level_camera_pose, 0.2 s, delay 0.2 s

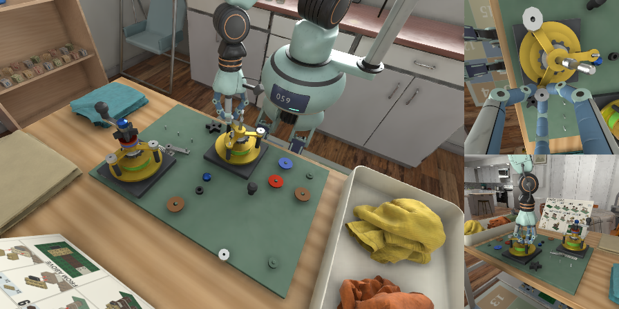R 26 436 536, 6 99 -11, -91 0 -42, 18, tips 0 -17 145, 16 8 146, -13 9 145. Base. Camera 553, 6 75 66, 100 -8 0
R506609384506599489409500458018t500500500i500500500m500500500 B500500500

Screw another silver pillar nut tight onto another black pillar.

R507609384506599489412510546003t500521488i471489480m523481482
